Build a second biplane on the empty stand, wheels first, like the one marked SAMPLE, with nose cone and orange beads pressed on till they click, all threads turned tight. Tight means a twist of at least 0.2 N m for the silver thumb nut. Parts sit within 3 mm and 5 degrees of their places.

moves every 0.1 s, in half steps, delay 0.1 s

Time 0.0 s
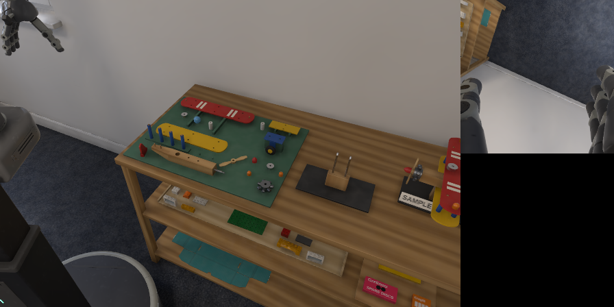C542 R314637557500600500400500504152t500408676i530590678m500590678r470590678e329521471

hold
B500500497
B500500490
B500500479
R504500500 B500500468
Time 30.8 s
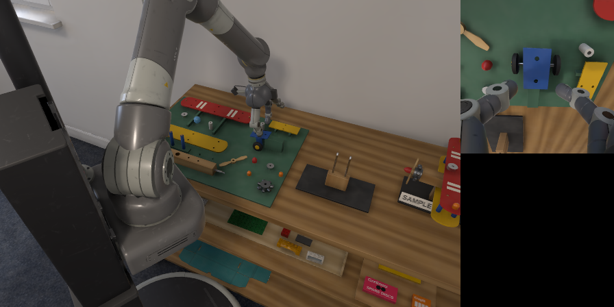C542 R528691503516599496543497590054t500460676i530623658m500537678r470622659e466559451

R502500498502498498500
hold
R502500500
hold
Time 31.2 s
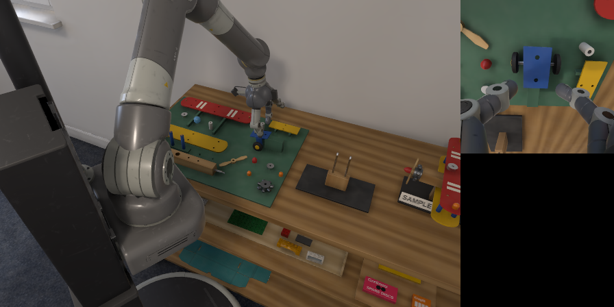C542 R528691503517599497542496591054t500460676i530623658m500537678r470622659e466558451

R502502500
R502502498
R502500498
R502500498
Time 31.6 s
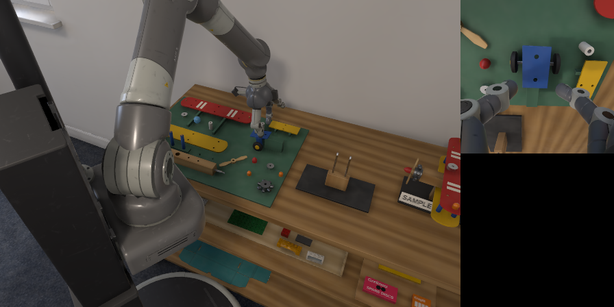C542 R529692503517599497542496591054t500460676i530623658m500537678r470622659e466558451

R502500498
R502500498
R502500498
R502500500502500500500
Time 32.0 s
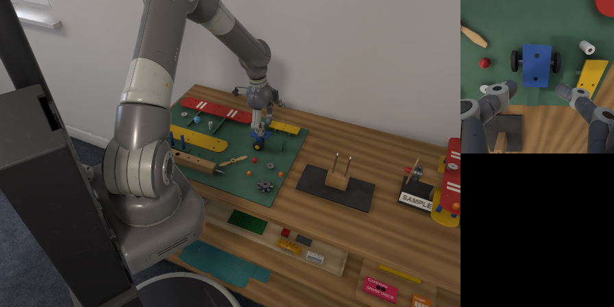C542 R529692503517599497542496591054t500460676i530623658m500537678r470622659e467558451

R502500500
R502500498
hold
hold
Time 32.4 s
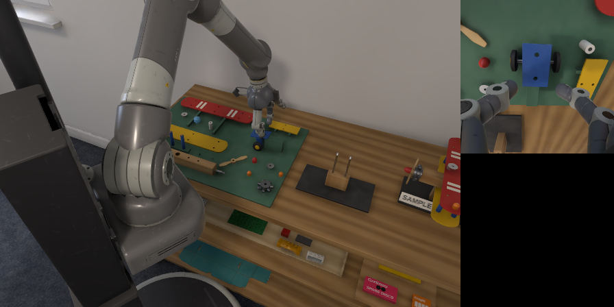C542 R530692502517599497542495591054t500460676i530623658m500537678r470622659e467558450

R500506500500500498500
R500512500
R500522500
R500528500
R500528500
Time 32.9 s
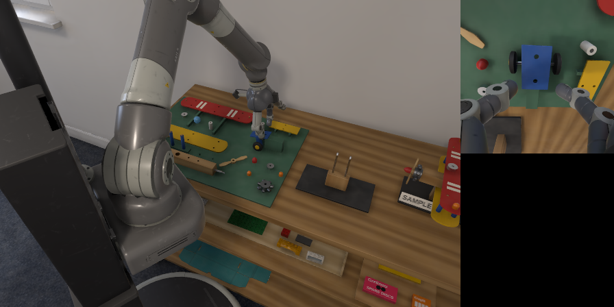C542 R530695503518598497542495591054t500460676i530623658m500537678r470622659e467560452

R500524500
R500516498
R500510498
hold
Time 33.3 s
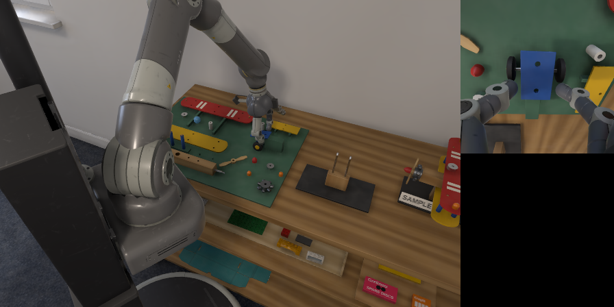C542 R530700502518598497542495591054t500460676i530623658m500537678r470622659e468563454

hold
Rt500504500m500496500r500503497
Rt500512500m500489500
Rt500504499i500501499m500494499r500502498
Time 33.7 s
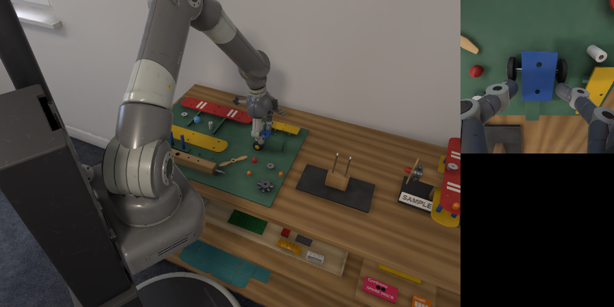C542 R530700502518598497542495591051t500461676i530623658m500536678r470622660e468563454

Rt500510497i500497502m500486496r500499501
Rt500516495i500494505m500476492r500496503
Rt500518495i500491507m500475492r500493506
Rt500517496i500493505m500479494r500492506
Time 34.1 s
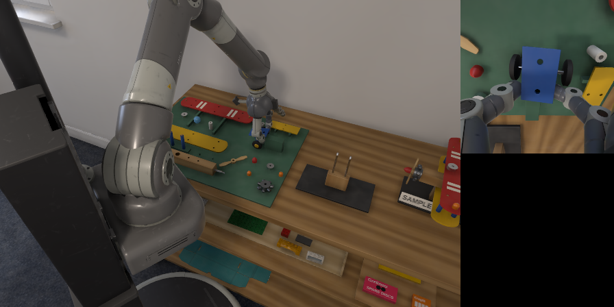C542 R530700502518598497542495591025t500471674i530616664m500520674r470618662e468563454

R500496500t500513497i500495504m500487497r500492506
R502490502t500510499i500498501m500494500r500492505
R504478500t500506500m500496500r500493505
R504468498t500502501m500501501r500494504
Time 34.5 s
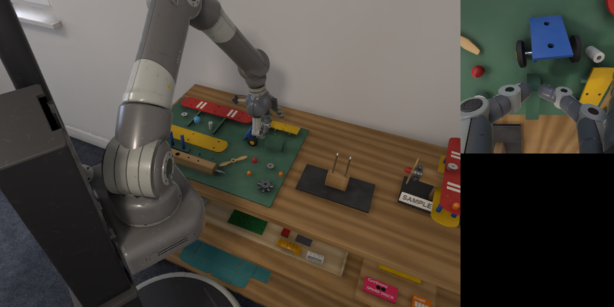C542 R529699503517598497542495591004t500482672i530608670m500509672r470609669e468562453

R502464498t500489504i500517487m500517506r500517487
R500462500m500517506
R500474500i500512491
Rt500496501i500505495r500506495
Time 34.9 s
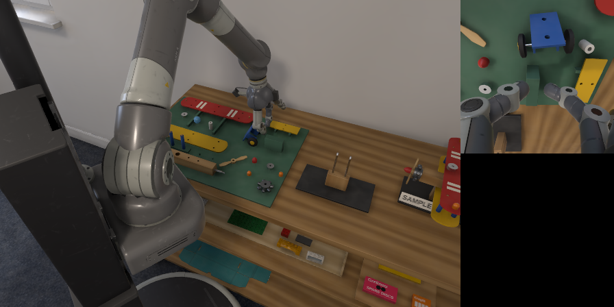C542 R530691503518598498542495591024t500475675i530622660m500522677r470621660e467558450

Rr500502498
R500500500t500499500i500502498m500502500
R496498502t500490500i500503497m500510500
R492496506502498502500t500487500i500503497m500514500
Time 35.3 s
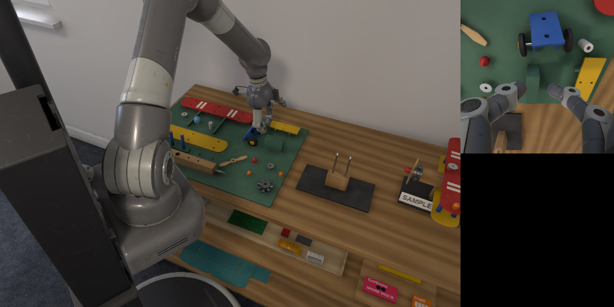C542 R530691503518598497542495591030t500472676i530621661m500526678r470624657e467557450

R485494511502494506500t500488500i500505496m500512500
R479490515502492510500i500503497
R471488523503490512500
R465486526505488514500i500505496
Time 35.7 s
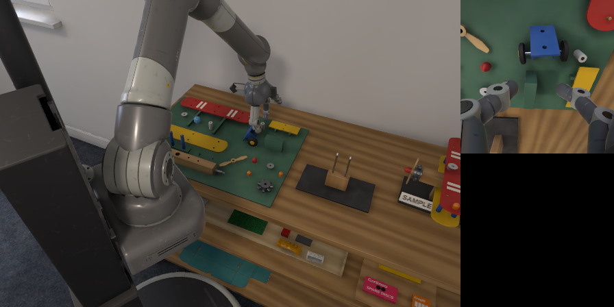C542 R525689506512599500538496593055t500460676i530621660m500538678r470625657e468556449

R467488524503490514500i500503497
R473488523501492512500
R479492517502494508500i500505496
R483496511502494506500i500505496
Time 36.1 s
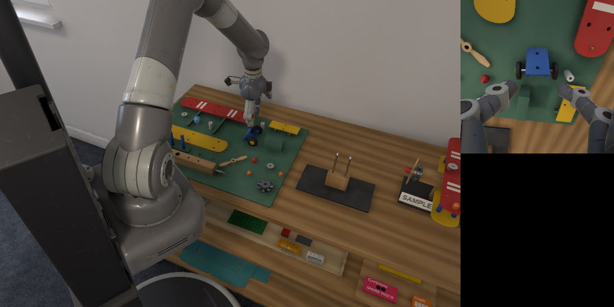C542 R518686511503600502531497595056t500459676i530620661m500539678r470625657e471555447

R492496506
hold
hold
R500508500
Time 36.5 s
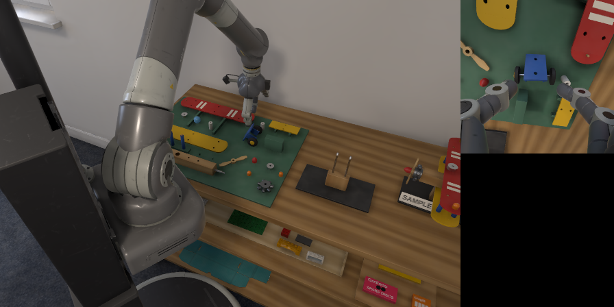C542 R517686512501600503529497596056t500459676i530625657m500539678r470625657e472555447

R500516500
R500526500500502502500
R500534500
R500542498
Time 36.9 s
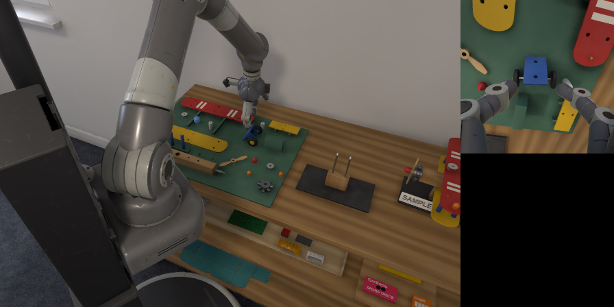C542 R517690512500600503530497595056t500459676i530625657m500539678r470625657e473557448

R500544498
R500538500
R500530500
R500520500
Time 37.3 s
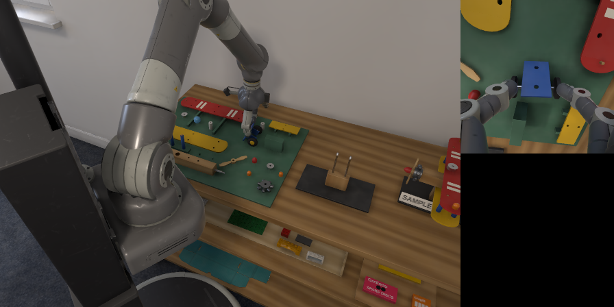C542 R517699512500600502530498595056t500459676i530625657m500539678r470625657e475562451

R500510498
R500504500
hold
hold
